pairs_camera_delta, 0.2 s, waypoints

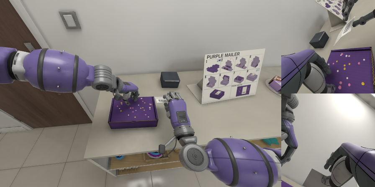R 114 34 455, -10 -28 96, -2 -96 -28, 18, tips 15 31 124, 21 63 126, 4 64 125, -13 65 121. L -48 39 532, -1 70 71, -71 50 -50, 28, tips 15 -26 124, 21 -68 125, 4 -69 126, -13 -69 122. Base. Head 0 46. Camera 522, 0 -70 -72

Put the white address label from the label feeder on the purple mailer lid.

R: position x=+35 y=-17 z=+4 rotation rx=+0.1 ry=+0.2 rz=+0.2 grip=-1 thumb thumb_x=+0 thumb_y=+0 thumb_z=+0 middle middle_x=+0 middle_y=+0 middle_z=+0 ring ring_x=+0 ring_y=+0 ring_z=+0 | L: position x=+4 y=+7 z=-7 rotation rx=+0.1 ry=-6.2 rz=-6.4 grip=+1 thumb thumb_x=+0 thumb_y=+0 thumb_z=+0 index index_x=+0 index_y=+0 index_z=+0 middle middle_x=+0 middle_y=-1 middle_z=+0 ring ring_x=+0 ring_y=+0 ring_z=+0 | head pan=-0.1 tilt=+0.0
